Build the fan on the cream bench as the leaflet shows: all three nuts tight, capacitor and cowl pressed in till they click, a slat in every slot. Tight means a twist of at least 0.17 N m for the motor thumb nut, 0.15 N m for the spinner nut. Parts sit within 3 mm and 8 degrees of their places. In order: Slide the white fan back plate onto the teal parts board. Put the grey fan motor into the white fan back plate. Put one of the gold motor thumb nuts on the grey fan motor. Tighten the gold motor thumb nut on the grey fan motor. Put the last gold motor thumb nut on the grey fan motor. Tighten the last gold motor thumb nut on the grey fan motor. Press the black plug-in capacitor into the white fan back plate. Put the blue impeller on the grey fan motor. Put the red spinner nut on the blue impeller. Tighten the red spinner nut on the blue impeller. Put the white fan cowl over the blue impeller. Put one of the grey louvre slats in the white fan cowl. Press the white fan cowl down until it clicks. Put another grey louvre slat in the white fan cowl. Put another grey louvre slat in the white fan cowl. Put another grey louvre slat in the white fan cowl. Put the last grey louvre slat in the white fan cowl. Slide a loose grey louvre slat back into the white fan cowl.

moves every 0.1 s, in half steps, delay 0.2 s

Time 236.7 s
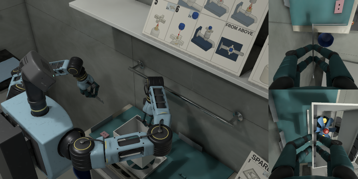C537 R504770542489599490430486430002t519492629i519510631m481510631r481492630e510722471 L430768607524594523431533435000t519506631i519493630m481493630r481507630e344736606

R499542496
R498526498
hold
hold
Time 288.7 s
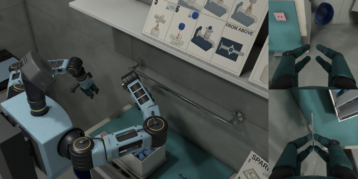C537 R501760566525593529406530486000t518493630i519506631m481507631r481494631e508721477 L429768607524594523431500573014t519515631i519485631m481485631r481515631e342731607

R529494379502562557500
R528496377502562557500e506512380
R530496377502564557500e497508376
R530496377502564557500e487502368
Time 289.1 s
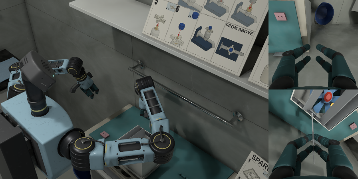C537 R506759547504596526402499520000t518493630i519506631m481507631r481494631e511723458 L429768607524594523431500573014t519515631i519485631m481485631r481515631e342731607

R528498377502562557500
R527500379502560557500
R515516390503554551500
R500534408503544540500
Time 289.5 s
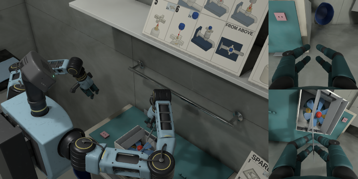C537 R510759527484594530420469552000t518493630i519506631m481507631r481494631e508724436 L429768607524594523431500573014t519515631i519485631m481485631r481515631e342731607

R483552432500530527500
R472560457499516515500
R470554476
R477542487
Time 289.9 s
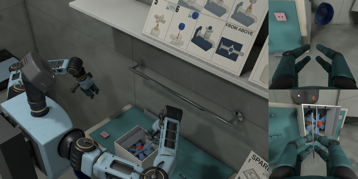C537 R509766515474590536439456565000t518493630i519506631m481507631r481494631e502724422 L429768607524594523431500573014t519515631i519485631m481485631r481515631e342731607

R484524493
hold
hold
hold
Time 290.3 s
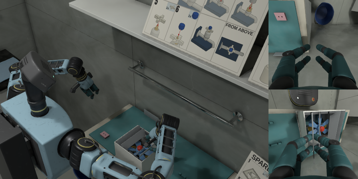C537 R506771513473589536440455566000t518493630i519506631m481507631r481494631e501724420 L429768607524594523431500573014t519515631i519485631m481485631r481515631e342731607

hold
hold
hold
R498500500
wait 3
R498500500505500503500
R500502500512498508500
R500506500516498509500
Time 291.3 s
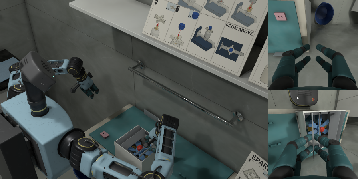C537 R506772514473589536440455566000t518493630i519506631m481507631r481494631e501724420 L429768607524594523431500573014t519515631i519485631m481485631r481515631e342731607

R500510498
R500512498
R497512497504500501500
R496510499
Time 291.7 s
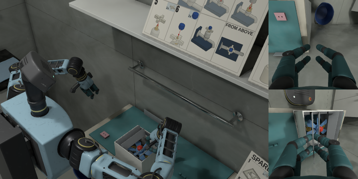C537 R506773514469586541441449562000t518493630i519506631m481507631r481494631e500724418 L429768607524594523431500573014t519515631i519485631m481485631r481515631e342731607

R493508497
R493506497500500500500
R494506499497498503500
R496506501495496503500
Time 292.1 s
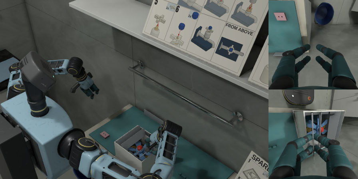C537 R505775514469585543441447561000t518493630i519506631m481507631r481494631e499724417 L429768607524594523431500573014t519515631i519485631m481485631r481515631e342731607

R497506503495496505500
R497506505495496505500
R495508507
R495510507497498503500
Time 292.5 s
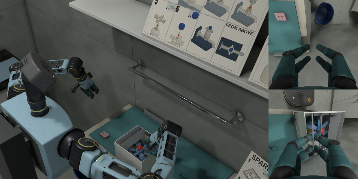C537 R505776514466585540441448562000t518493630i519506631m481507631r481494631e500725419 L429768607524594523431500573014t519515631i519485631m481485631r481515631e342731607

R495510505
R493510506
R495510503
R495508503
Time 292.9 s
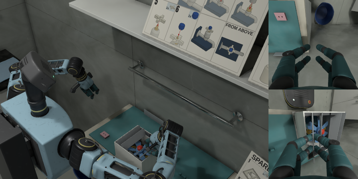C537 R505778515464585538441448562000t518493630i519506631m481507631r481494631e501726421 L430768607524594523431500573014t519515631i519485631m481485631r481515631e342731607

hold
Rt500513494i500477486
R498500500
hold
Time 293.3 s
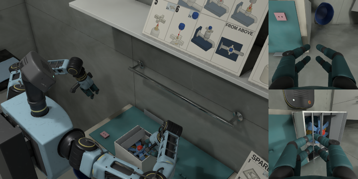C537 R504779516464585538441448562000t518493630i519506631m481507631r481494631e502726421 L429768607524594523431500573014t519515631i519485631m481485631r481515631e342731607

hold
R498498500t500509496i500485492m500485492r500515492
R496496501t500502499i500496498m500496498r500504498
Rt500498500i500502500m500502500r500499500
Rt500496500i500503500m500503500r500497500
Rt500494500i500506500m500505500r500493500
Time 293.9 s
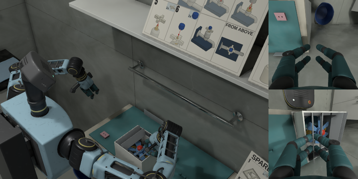C537 R504779516464585538441448562000t518492631i519508631m481509631r481493631e502726422 L430768607524594523431500573014t519515631i519485631m481485631r481515631e342731607

R498498500t500494501i500506500m500505500r500492500
Rt500493501r500492500
Rt500494501i500502500r500493500
Rt500494501r500494500
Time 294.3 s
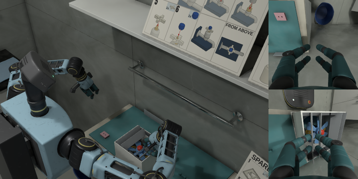C537 R503778516464585538441448562010t518487630i519514631m481514631r481488630e502726422 L429768607524594523431500573014t519515631i519485631m481485631r481515631e342731607

Rt500494501r500494501
hold
Rt500497501i500498499m500498499r500497501
R505496493t500504499i500489496m500489496r500507498
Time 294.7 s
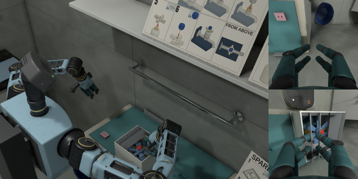C537 R503778516464585538441448562012t519486630i519514631m481515631r481486630e502726422 L429768607524594523431500573014t519515631i519485631m481485631r481515631e342731607

R510484488t500510496i500481491m500481492r500516494
R515464484501498496500t500513494i500479489m500479489r500520490
R521444485502494489500t500496502i500509503m500509503r500494503
R523440511505486476500t500494503i500512504m500511504r500492503
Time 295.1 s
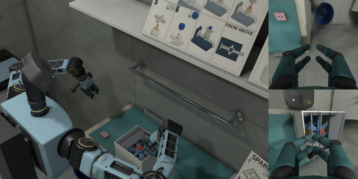C537 R505776515465585538441448562000t519491628i519505628m481506628r481491628e501726421 L430768607524594523431500573014t519515631i519485631m481485631r481515631e342731607

R521452557508476461500t500493503i500513504m500512504r500492503
R513472595509466449500t500497502i500506502m500505502r500496502
R500490619507460439500t500501500i500501500m500501500r500500501
R486498624506456435500i500498500m500498500r500501500e540512614
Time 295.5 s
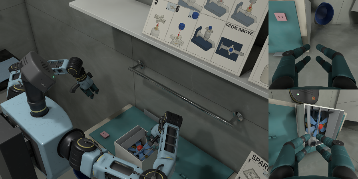C537 R509768521476589538426458552016t519484632i519516632m481516632r481484631e504726426 L429768607524594523431499573014t519515631i519485631m481485631r481515631e342731607

R473500621506454433500t500501499m500498499e532506616
R467498618504452434500e524502620
R464500615502450434500e515502626
R468508614498450435500e507502625
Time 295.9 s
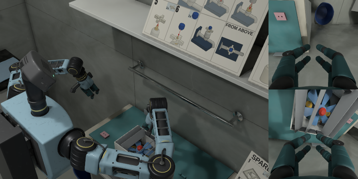C537 R507769541499593536405488530013t519486631i519515631m481514631r481485632e510727445 L429768607524594523431499573014t519515631i519485631m481485631r481515631e342731607

R474516614496448435500e497498628
R482528615494448436500
R491536617492446436500
R500546619491446439500
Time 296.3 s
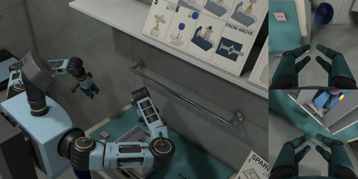C537 R503771560521590537403523501013t519486631i519514631m481514631r481485632e511727466 L429768607524594523431499573014t519515631i519485631m481485631r481515631e342731607

R506554621489444439500
R512564620487446443500
R513574614488450447500
R513576595490458455500
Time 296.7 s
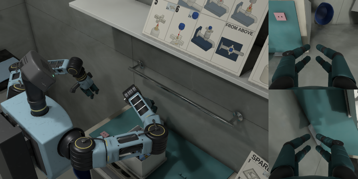C537 R504779580538583540419551470013t519486631i519514631m481514631r481485632e505729484 L429768607524594523431499573014t519515631i519485631m481485631r481515631e342731607

R510576572492466463500
R506566544494476473500
R503554524496484482500
R500536508498490490500
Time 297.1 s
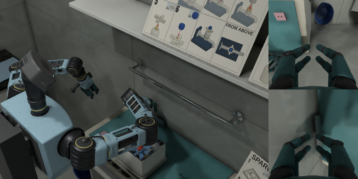C537 R507791594547577544440564452013t519486631i519514631m481514631r481485632e497733496 L429768607524594523431500573014t519515631i519485631m481485631r481515631e342731607

R500520500499494494500
R500508498
hold
hold
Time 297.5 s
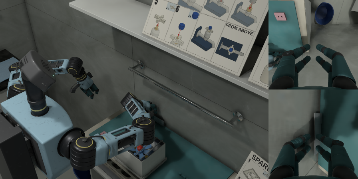C537 R507796596549575545445566449013t519486631i519514631m481514631r481485632e496735498 L429768607524594523431500573014t519515631i519485631m481485631r481515631e342731607

hold
hold
hold
R501498496
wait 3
R502506498
R504512499502500500500
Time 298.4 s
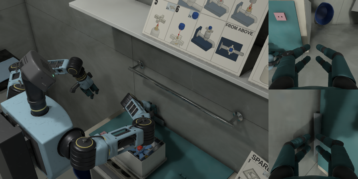C537 R507796595549575545446566449013t519486631i519514631m481514631r481485632e496735498 L429768607524594523431500573014t519515631i519485631m481485631r481515631e342731607

R506518499
R506520499
R504520499
R500520498
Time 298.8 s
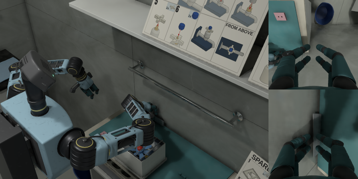C537 R508799596549574546446567449013t519486631i519514631m481514631r481485632e495736498 L429768607524594523431500573014t519515631i519485631m481485631r481515631e342731607

R500516498
hold
R500506498
R499504496r500501499
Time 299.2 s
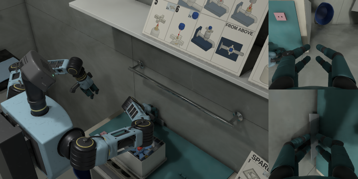C537 R508801596549574546446567449013t519485631i519514631m481514631r481485632e494738498 L429768607524594523431500573014t519515631i519485631m481485631r481515631e342731607

R497502495
R494502491r500502499
R494502489
R494502489t500502500
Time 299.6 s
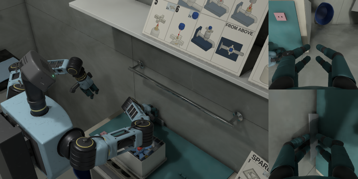C537 R507802596549574546446567449014t519485631i519514631m481514631r481484631e494738498 L429768607524594523431500573014t519515631i519485631m481485631r481515631e342731607

R494500491r500503499
R497498495
R502494498r500501500
R504492501t500499500
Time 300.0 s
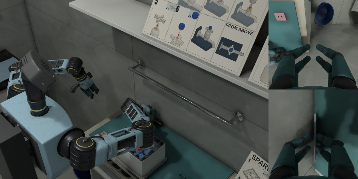C537 R506802595549574546446567449012t519486631i519514631m481514631r481486630e495738498 L429768607524594523431500573014t519515631i519485631m481485631r481515631e342731607

Rr500499501
hold
R502502500
R502506500
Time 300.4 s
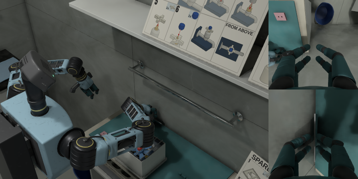C537 R507801595549574546446567449013t519486631i519514631m481514631r481486631e495738498 L429768607524594523431500573014t519515631i519485631m481485631r481515631e342731607

R502510500
R500510498
hold
hold
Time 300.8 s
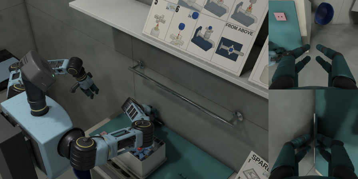C537 R507803595549574546446567449013t519485631i519514631m481514631r481486631e494739498 L429768607524594523431500573014t519515631i519485631m481485631r481515631e342731607

hold
hold
Rt500505500i500494500m500496500r500506500
hold
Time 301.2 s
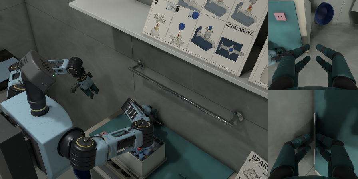C537 R507803595549574546446567449013t519485631i519514631m481514631r481486631e494739498 L429768607524594523431500573014t519515631i519485631m481485631r481515631e342731607

Rt500505500i500494500m500496500r500506500
Rt500505500i500494499m500496500r500506499
Rt500505500i500495499m500496500
Rt500499500i500499499m500498500r500501500
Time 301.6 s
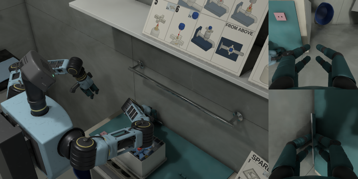C537 R507803595549574546446567449001t519491631i519509632m481510631r481492631e494739498 L429768607524594523431500573014t519515631i519485631m481485631r481515631e342731607

Rt500505497i500489495m500491496r500509496
Rt500511494i500481490m500483491r500517491
Rt500516492i500476486m500477487r500523486
hold
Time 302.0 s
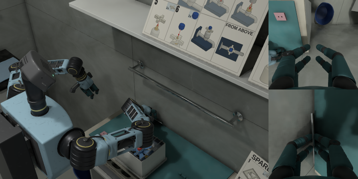C537 R507803595549574546446567449000t519492631i519507631m481508631r481494631e494739498 L429768607524594523431500573014t519515631i519485631m481485631r481515631e342731607

Rm500479488r500522487
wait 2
R497486495
R494472491e509482496
R489454486e516474488
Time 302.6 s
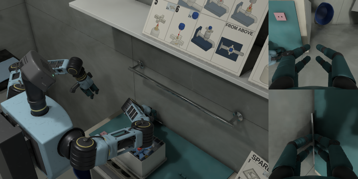C537 R507803595549574546446567449000t519493630i519506631m481508630r481494630e494739498 L429768607524594523431500573014t519515631i519485631m481485631r481515631e342731607

R485442481500496500500e521466485
R483432469494484499500
R478428456485470499500
R474424438475454499500
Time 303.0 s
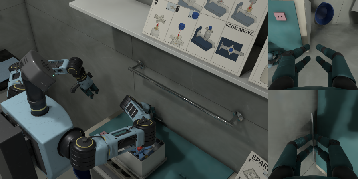C537 R505794593548574547447567447000t519493630i519506631m481508630r481494630e498733495 L429768607524594523431500573014t519515631i519485631m481485631r481515631e342731607

R471420426469440499500
R469416417465432500500
R466414413463428500500
R466414411461426500500
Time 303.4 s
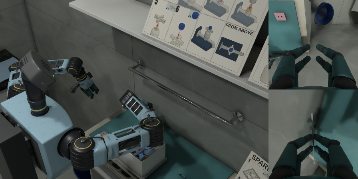C537 R500782582535581547467558425000t518493630i519506631m481508630r481494630e505724484 L429768607524594523431500573014t519515631i519485631m481485631r481515631e342731607

R466418411461424500500
R470428408461422500500
R473440406461422500500
R475452403461422498500
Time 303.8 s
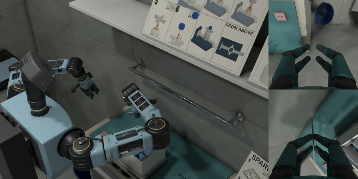C537 R495769568517590540503540408000t518493630i519507631m481508630r481494630e509715473 L429768607524594523431500573014t519515631i519485631m481485631r481515631e342731607

R476460403459424499500
R478466402459424499500
R480472402461428500500
R487492403467438501500
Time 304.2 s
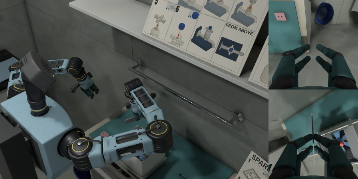C537 R491762552505597524542520412000t518493630i519507631m481508630r481494630e510711465 L429768607524594523431500573014t519515631i519485631m481485631r481515631e342731607

R495516405476452501500e503498448
R505536413484470500500e502512446
R510548426e502518444
R510544444
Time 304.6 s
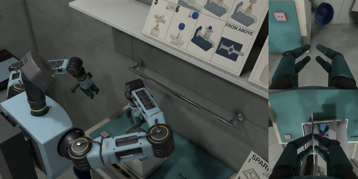C537 R489763537500599510567508426000t518493630i519507631m481508630r481494630e511711457 L429768607524594523431500573014t519515631i519485631m481485631r481515631e342731607

R508534461
R505520478
hold
hold
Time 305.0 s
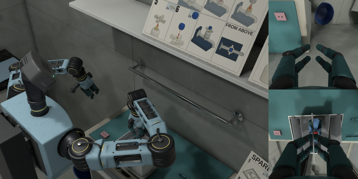C537 R491769529500600508568506427000t518493630i519507631m481508630r481494630e511714451 L429768607524594523431500573014t519515631i519485631m481485631r481515631e342731607

hold
hold
R497500497498500498500
R496500499496502491500
R496502499495502489500
